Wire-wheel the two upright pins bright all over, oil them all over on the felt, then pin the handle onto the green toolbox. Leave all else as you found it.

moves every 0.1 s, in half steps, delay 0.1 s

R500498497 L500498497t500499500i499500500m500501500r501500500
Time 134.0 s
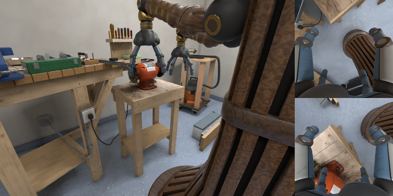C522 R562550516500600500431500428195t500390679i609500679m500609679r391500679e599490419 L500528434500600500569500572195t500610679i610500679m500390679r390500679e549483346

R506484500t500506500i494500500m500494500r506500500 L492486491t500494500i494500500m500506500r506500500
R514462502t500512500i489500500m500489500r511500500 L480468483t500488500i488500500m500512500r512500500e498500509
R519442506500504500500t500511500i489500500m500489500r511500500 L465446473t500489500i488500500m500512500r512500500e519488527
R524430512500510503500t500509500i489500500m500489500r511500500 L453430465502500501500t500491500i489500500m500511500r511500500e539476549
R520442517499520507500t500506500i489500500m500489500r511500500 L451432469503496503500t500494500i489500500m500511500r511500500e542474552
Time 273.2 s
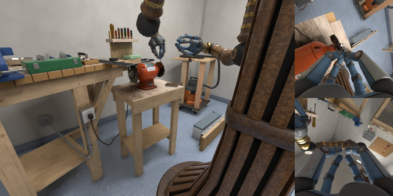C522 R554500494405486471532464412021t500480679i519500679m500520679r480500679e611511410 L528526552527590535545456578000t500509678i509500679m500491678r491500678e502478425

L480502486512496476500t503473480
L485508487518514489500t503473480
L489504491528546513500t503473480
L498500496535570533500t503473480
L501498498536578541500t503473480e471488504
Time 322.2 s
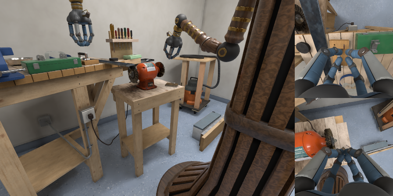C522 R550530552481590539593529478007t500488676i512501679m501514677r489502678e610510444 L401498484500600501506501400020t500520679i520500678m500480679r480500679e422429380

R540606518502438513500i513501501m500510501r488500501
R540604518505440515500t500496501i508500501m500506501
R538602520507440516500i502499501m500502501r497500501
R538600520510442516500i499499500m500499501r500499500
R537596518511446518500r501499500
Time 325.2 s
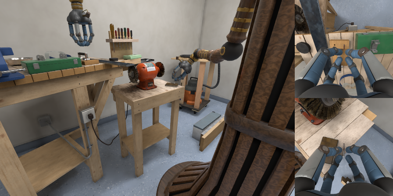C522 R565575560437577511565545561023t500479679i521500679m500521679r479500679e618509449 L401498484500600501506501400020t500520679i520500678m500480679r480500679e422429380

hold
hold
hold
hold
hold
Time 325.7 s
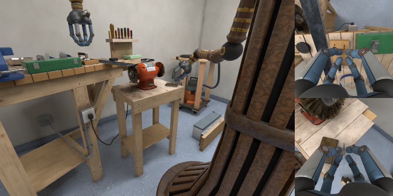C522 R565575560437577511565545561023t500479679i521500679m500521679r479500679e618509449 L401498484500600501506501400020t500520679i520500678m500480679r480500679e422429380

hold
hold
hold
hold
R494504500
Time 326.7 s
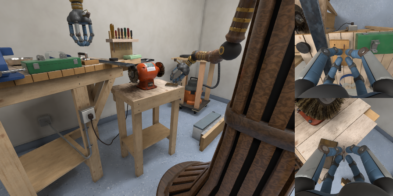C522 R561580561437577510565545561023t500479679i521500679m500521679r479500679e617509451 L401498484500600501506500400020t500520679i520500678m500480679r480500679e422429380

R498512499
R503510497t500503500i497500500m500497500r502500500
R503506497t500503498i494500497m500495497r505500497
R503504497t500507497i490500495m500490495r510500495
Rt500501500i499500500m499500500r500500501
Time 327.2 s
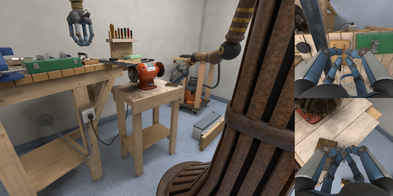C522 R560583561437577510565545561017t500481678i518500678m500518678r482500678e617508452 L401498484500600501506501400020t500520679i520500678m500480679r480500679e422429380

Rm500502502r497500502
Rt500499502i503500503m500503503r497500503
Rt500504501i497500501m500498501r503500501
Ri495500500m500497501
Rt500506500i494500500m500496501r504500501
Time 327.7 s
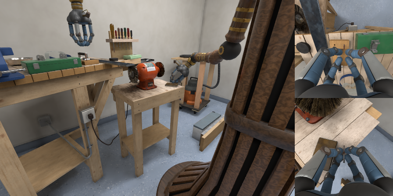C522 R561583561437577510565545561012t500484679i516500679m500516679r485500679e617509452 L401498484500600501506501400020t500520679i520500678m500480679r480500679e422429380

Rt500506500i494500500m500495500r505500500
Rt500506500i494500500m500495500r506500500
Rt500507499i493500499m500494499r506500499
Rm500493499r506500499
Rt500507497i492500496m500493497r507500497
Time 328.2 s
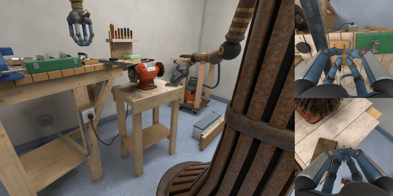C522 R561583561437577510565545561003t500489681i512500681m500512680r488500681e617509452 L401498484500600501506501400020t500520679i520500678m500480679r480500679e422429380

Rt500508496i490500495m500492496r509500496
R500500500500498500500i491500495m500493496r508500496
R500500503500488500500
R499500507500474500500i490500495m501493496r508499495
R498502509500468500500i491500495
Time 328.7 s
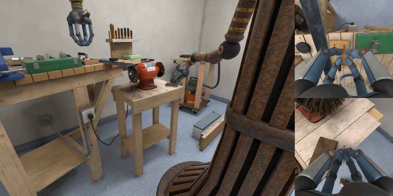C522 R560583561436577506561545565001t500490681i511500681m500511680r489501681e617508454 L401498484500600501506501400020t500520679i520500678m500480679r480500679e422429380

R498502509500468500500
R498500509500468500500t500507496i491501495m502494496r507499496
R497500510500466500500
R497500510500466500500r506499496
R498500509500468497500t500506496i492501495
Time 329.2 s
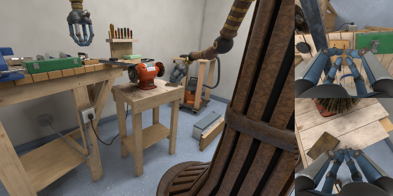C522 R560583563437577486537545581002t500490681i511501681m500511680r490500680e616502471 L401498484500600501506501400020t500520679i520500678m500480679r480500679e422429380

R499500504501476498500m503494496
R500500503500484500500i492501496r505500497
Ri492501496
Rt500506497m503494497
Rt500505497
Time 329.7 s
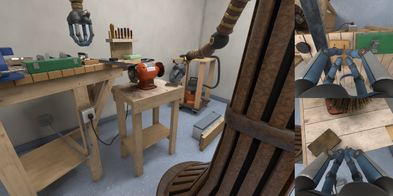C522 R559583564441577476524545586003t500489680i511501681m500512679r490500679e615495483 L401498484500600501506501400020t500520679i520500678m500480679r480500679e422429380

Rm503494497r504501498
R501500498
Ri493500496
Rt500505497m502495497
Rt500504497r503501498
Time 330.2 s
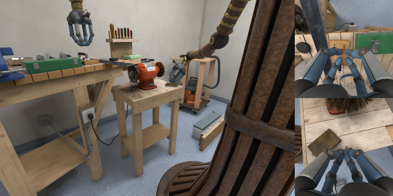C522 R559583564441577476524545586003t500489680i511501680m500512680r490500679e615495483 L401498484500600501506501400020t500520679i520500678m500480679r480500679e422429380

hold
Rr503502498
Ri493500496m503495497r503502498
Rt500504497
Rr502502498
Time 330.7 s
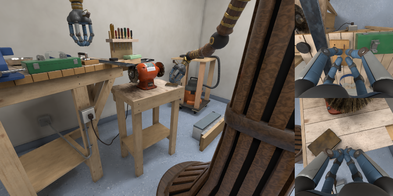C522 R559583564441577476524545586004t500489679i511500680m500512679r489500679e615495483 L401498484500600501506501400020t500520679i520500678m500480679r480500679e422429380

hold
hold
Rr502503498
Rt500498500i498500499m502504500r492503501
Rt500500499
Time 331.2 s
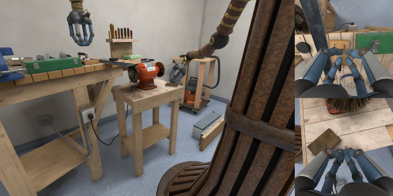C522 R559583564441577476524545586004t500489679i511500680m500512679r489501678e615495483 L401498484500600501506500400020t500520679i520500678m500480679r480500679e422429380

Rr492502502
Rt500500499i498500499m502503500r493501502
Rt500499500m501503500r494500502
Ri498499499m501503500r495500501
Rt500496500i499499498m500500499r497500501
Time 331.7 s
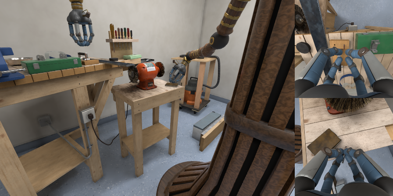C522 R559583564441577476524545586011t500486679i511500680m502518679r483501677e615495483 L401498484500600501506501400020t500520679i520500678m500480679r480500679e422429380

Rt500499497i494499495m499494496r503500498
Rt500503496i490499493m499489494r508500496
Rt500505496i489499493m499489494r509500495
Rt500501499i496500497m500496498r502500499
Rt500499501i499500500m500500501r497500502
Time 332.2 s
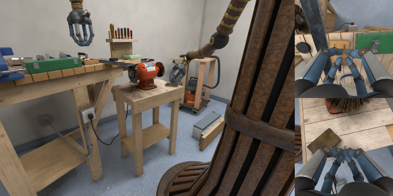C522 R559583564441577476524545586008t500486676i508499677m501513676r489500674e615495483 L401498484500600500506500400020t500520679i520500678m500480679r480500679e422429380

Rt500498501
hold
Rm500498499
Rt500504498i494501496m500494496r504500498
Rt500506497i491501494m500491495r507500496
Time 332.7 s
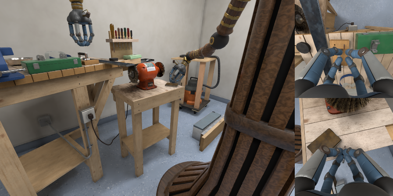C522 R559583564441577476524545586011t500483677i509499678m501514677r486500676e615495483 L401498484500600500506500400020t500520679i520500678m500480679r480500679e422429380

Ri492501495r506500497
Rt500499500i499501500m501499500r498500501
Ri500501500m501500500
hold
Rt500501500i498501499
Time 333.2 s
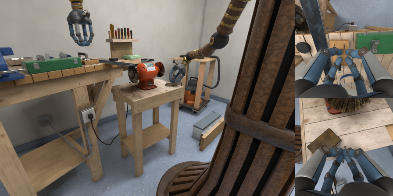C522 R559583564441577476524545586011t500483677i508499677m501514677r487500676e615495483 L401498484500600500506500400020t500520679i520500678m500480679r480500679e422429380

Rt500504498i494501496m500494496r504500498
Rt500506497i491501495m500491495r507500497
Ri492501495m500492496r506500497
Rt500499500i500501500m501500500r497500501
Rt500499501r497500502
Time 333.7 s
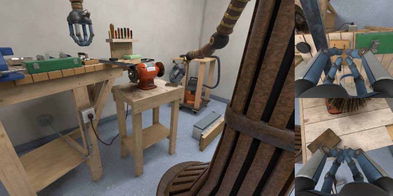C522 R559583564441577476524545586008t500485676i507499676m500513676r489500675e615495483 L401498484500600500506500400020t500520679i520500678m500480679r480500679e422429380

hold
Rt500501500m500498499
Rt500504498i494501497m500494497r504500498
Rt500506497i491501495m500491495r507500496
Rt500505497i492501495m501492496
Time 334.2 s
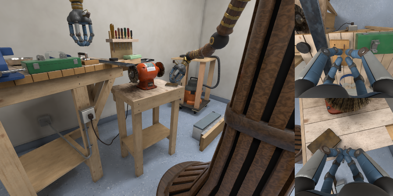C522 R559583564441577476524545586009t500485677i507499677m500513677r489500676e615495483 L401498484500600500506500400020t500520679i520500678m500480679r480500679e422429380

Rt500499500i500501500m501500500r498500501
hold
Ri500501500
Ri499500499m501498499
Rt500504498i494500497m501494497r504500498
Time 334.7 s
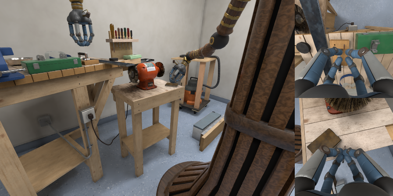C522 R559583564441577476524545586011t500484677i508499677m500515677r487500676e615495483 L401498484500600500506500400020t500520679i520500678m500480679r480500679e422429380

R500498497500498500500t500506497i491500495m501491495r507500496
R500498497500496500500t500505498i493501496m501492496r505500497
R497498497500494500500t500499500i500501500m501500500r497500501
R494498495500490500500
R494498495500486500500t500499500
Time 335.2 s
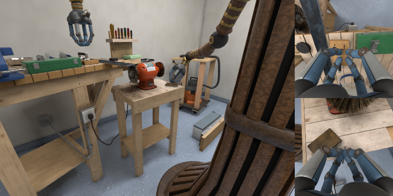C522 R559584564442577474521545587010t500484677i508499677m500514677r488499676e615494484 L401498484500600501506500400020t500520679i520500678m500480679r480500679e422429380

R493498496500484500500t500501500i499500499
R494498495500486500500t500504498i494500497m500494497r504501498
R497498495500490500500t500506497i492500495m500491495r507501496
R501498496500494500500m500492496r506500497
R503496500500500500500t500500501i500501500m501500500r498500502
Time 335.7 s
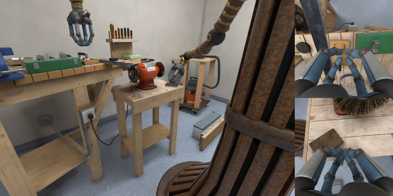C522 R557584563445577467510545589009t500485676i507499676m500513677r489500675e613490490 L401498484500600500506500400020t500520679i520500678m500480679r480500679e422429380

R507496501500504500500t500499501
R509498502500506500500
R507498501500506500500
R506498500500506500500t500503498i497501498m500496498r502500498
R504498498t500506497i492501495m500492495r506500496
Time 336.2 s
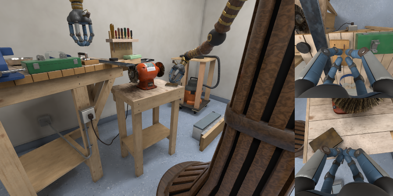C522 R559584564444577469513546588011t500484677i508499677m501514677r487500677e614490490 L401498484500600500506500400020t500520679i520500678m500480679r480500679e422429380

Rt500506497m500491495r506500496
Rt500501500i498500499m501497499r499500500
Rt500499500i501500500m501500500r497500501
Rt500499500
hold
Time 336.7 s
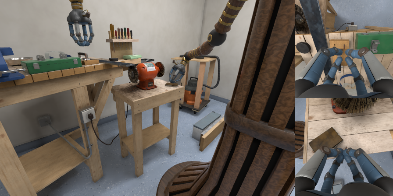C522 R559584564444577469514546588010t500484677i508499677m500514677r488500676e614491489 L401498484500600500506500400020t500520679i520500678m500480679r480500679e422429380

Ri499500500
Rt500504498i494501497m500494497r504500498
Rt500506497i491501495m500491495r507500496
R500496497t500505498i492501496m501492496r506500498
Rt500499501i500501501m501500500r498500502e506496505
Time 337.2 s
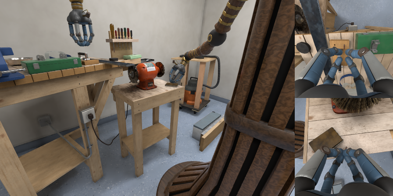C522 R559584564444577469514546588008t500486676i507500676m500513677r489499675e614491489 L401498484500600500506500400020t500520679i520500678m500480679r480500679e422429380

R501496496i501500500
Rt500499500
Rt500501499i499500499m501498499
Rt500504498i494501497m501494497r504501498
Rt500506497i491501495m501491495r507501496
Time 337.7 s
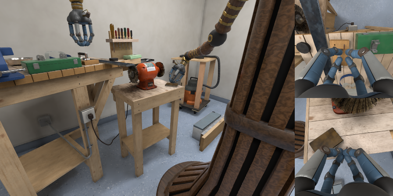C522 R559583564444577469514546588011t500484677i509499677m500515677r487499677e614491489 L401498484500600500506500400020t500520679i520500678m500480679r480500679e422429380

hold
Rt500499500i500501500m501500500r497500501
hold
Ri501500500
Ri499500499m500498499r499500500
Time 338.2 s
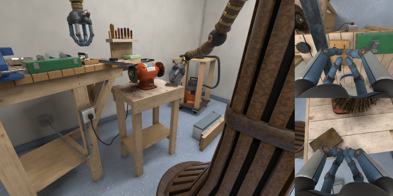C522 R559583564444577469514546588011t500484677i508500677m500515677r487500676e614491489 L401498484500600500506500400020t500520679i520500678m500480679r480500679e422429380

Rt500504498i494500497m500494497r504500498
Rt500506497i491501495m500491495r507500496
Rt500505498i493501496m501492496r506500497
Rt500499500i500501500m501500499r498500501
Rm501500500
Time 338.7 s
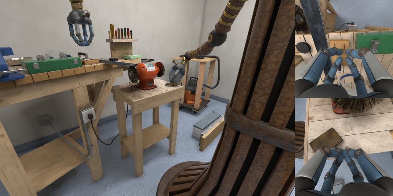C522 R559583564444577469514546588008t500486676i507500676m500513677r489500675e614491489 L401498484500600500506500400020t500520679i520500678m500480679r480500679e422429380

Rt500499500
Ri499500500
Rt500504498i495500497m501494497r504500498
Rt500506497i492500495m501491495r506500496
Rt500505498i493501496r505500497
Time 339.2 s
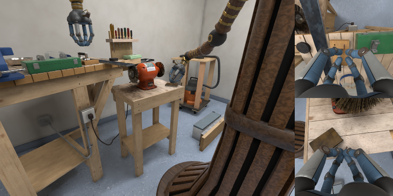C522 R559583564444577469514546588010t500485676i507499676m500514677r488500676e614491489 L401498484500600500506500400020t500520679i520500678m500480679r480500679e422429380

Rt500500501i500501501m501500500r497500502
Rt500499501i501500500
hold
Ri499500499m501498499r499500500
Rt500504498i494500497m501494497r504500498
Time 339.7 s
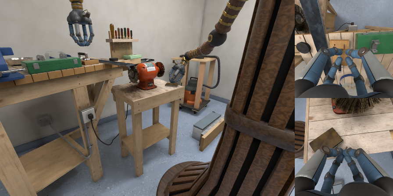C522 R559583564444577469514546588011t500484677i509499677m500515677r487500677e614491489 L401498484500600500506500400020t500520679i520500678m500480679r480500679e422429380

Rt500506497i491501495m500491495r507500496
Rt500505497i493501496m501492496r506500497
Rt500499500i500501500m501500500r497500501
Rm501500500
hold
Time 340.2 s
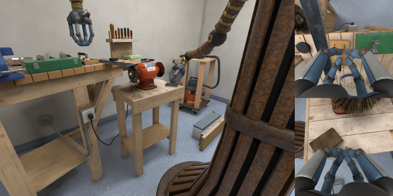C522 R559583564444577469514546588010t500484677i508500677m500514677r488500676e614491489 L401498484500600500506500400020t500520679i520500678m500480679r480500679e422429380

Rt500499500i502500500m501500500r498500501
Rt500495501i508500502m501504501r496500502
Rt500493501i513500502m501506501r495500502
Ri512501502m500506501r495500502
R501496498t500497501
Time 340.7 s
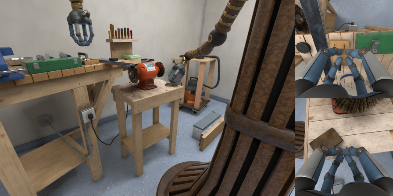C522 R559583564444577469514546588021t500478678i518500678m501518678r483499678e614491489 L401498484500600501506500400020t500520679i520500678m500480679r480500679e422429380

R500496497t500500501i503500501m499503502r496501502
R500496497t500501500r497501501
Rt500502500m498502502r497501501
Ri499500500m498501501
hold
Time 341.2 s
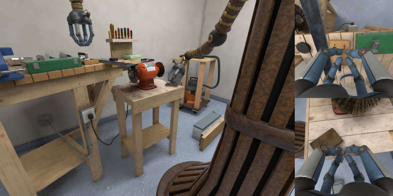C522 R559583564444577469514546588022t500478679i522500679m501520679r481500679e614491488 L401498484500600501506500400020t500520679i520500678m500480679r480500679e422429380

Rt500501500
hold
Rt500501500i499500500
hold
hold
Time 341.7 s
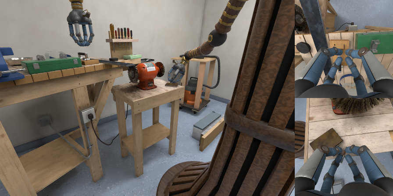C522 R559583564444577469514545588021t500480679i520500679m500520679r480500679e614491488 L401498484500600501506500400020t500520679i520500678m500480679r480500679e422429380

hold
hold
hold
hold
Rm498500501
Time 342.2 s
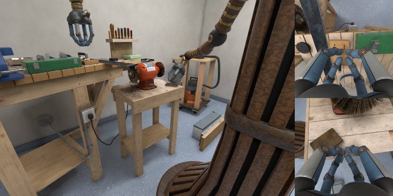C522 R559583564444577469514545588021t500480679i520500679m500520679r480500679e614491488 L401498484500600501506500400020t500520679i520500678m500480679r480500679e422429380

hold
hold
Rm498501500
hold
Rm498502500
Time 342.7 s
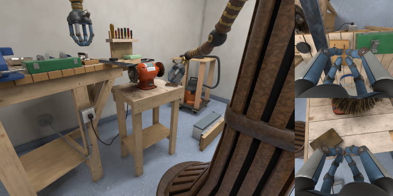C522 R559583564444577469514545588019t500480679i520500679m500519679r480500679e614491488 L401498484500600501506500400020t500520679i520500678m500480679r480500679e422429380

Rr498501501
hold
Rm499502501
Rm500502501
hold
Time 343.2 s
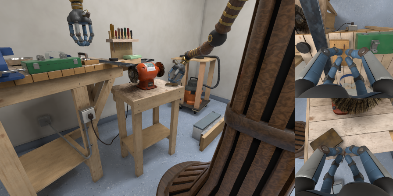C522 R559583564444577469514546588020t500480679i520500679m499519679r480500679e614491488 L401498484500600501506501400020t500520679i520500678m500480679r480500679e422429380

Rm500503501
hold
hold
Rm500503501
hold
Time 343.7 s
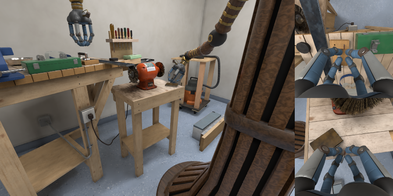C522 R559583564444577469514546588020t500480679i520500679m499519678r480500679e614491488 L401498484500600501506500400020t500520679i520500678m500480679r480500679e422429380

hold
Rm501503501
hold
Rr497500501
hold
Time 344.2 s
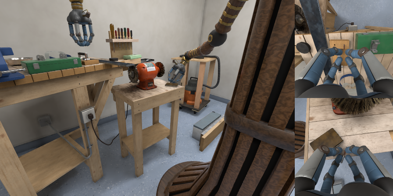C522 R559583564444577469514546588021t500480679i520500679m500520678r480500679e614491488 L401498484500600501506500400020t500520679i520500678m500480679r480500679e422429380

hold
Rm500502502
hold
hold
Rm499502501
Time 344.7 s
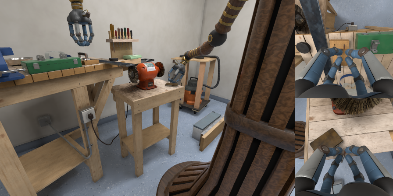C522 R559583564444577469514546588021t500480679i520500679m500520679r480500679e614491488 L401498484500600501506501400020t500520679i520500678m500480679r480500679e422429380

hold
Rr498500502
hold
hold
Rm499501501r498501501
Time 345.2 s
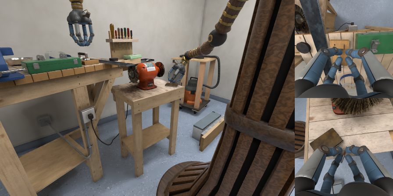C522 R559583564444577469514546588021t500480679i520500679m500520679r480500679e614491488 L401498484500600501506500400020t500520679i520500678m500480679r480500679e422429380

hold
hold
hold
hold
hold
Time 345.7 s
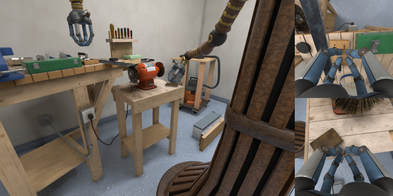C522 R559583564444577469514546588020t500480679i520500679m500520679r480499679e614491488 L401498484500600501506500400020t500520679i520500678m500480679r480500679e422429380

Rm499502500
Rr499502500
Rm498502500
Rm498501500
hold
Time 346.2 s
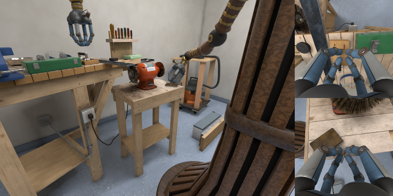C522 R559583564444577469514546588021t500480679i520500679m500520679r480500679e614491488 L401498484500600501506500400020t500520679i520500678m500480679r480500679e422429380

hold
R498498496502506501500i498500499m499500500r500501500
R497498495503514500500t500503499i494500497m500495498r505500498
R495498493501524498500t500506497i490500495m501491496r510500495
R492496494500528500500t500508496i489500494m501489494r512499494
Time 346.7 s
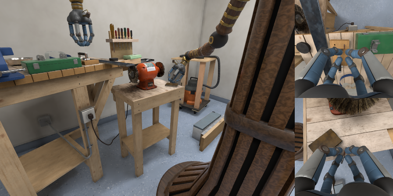C522 R558583564442577474521545587017t500481678i517500678m499518678r482500678e615494485 L401498484500600500506500400020t500520679i520500678m500480679r480500679e422429380

R492494494500524503500t500498501i504500502m501503502r497500502
R497496495500518503500t500498503i504500504m500504504r496500504
R500500497500510500500t500500503i502500504m500502504r498500504
R503502500t500503501m500497501r503500501
R504502498t500505500i495500500m500494500r505500500
